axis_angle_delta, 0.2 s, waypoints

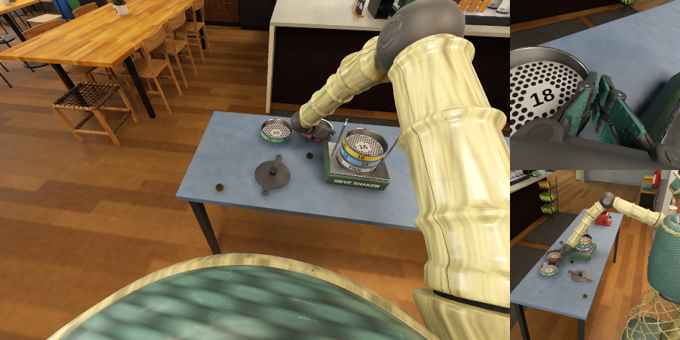R 939 -164 47, 52 -61 -60, -76 -65 0, 4. Base. Camera 126 16 700, 62 13 -77, 21 -98 0

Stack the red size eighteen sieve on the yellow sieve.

position: 0.0 -0.1 0.6; rotation: 0.60 -0.80 -0.09 0.3; gripper: 0.0
base: 0.0 0.0 0.0
